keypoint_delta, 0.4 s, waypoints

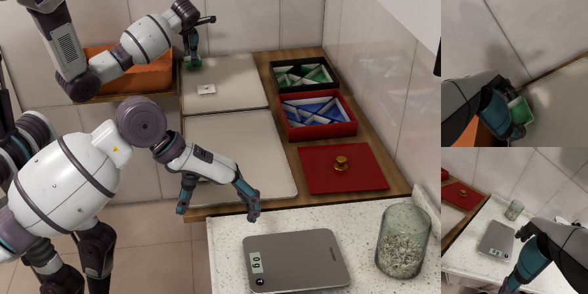R -49 661 717, 0 100 0, 99 0 -10, 119, tips 21 -14 152, 30 130 154, 6 130 154. L -163 811 1775, 0 100 0, 20 0 -98, 66, tips 21 -13 153, 34 -99 155, 9 -99 155. Base. Camera 864, -4 58 81, 100 6 0

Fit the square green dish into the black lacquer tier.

R500500500t500500500i500500500m500500500 L554452482474499517524499485t501486500i499507500m500508499 B500500500
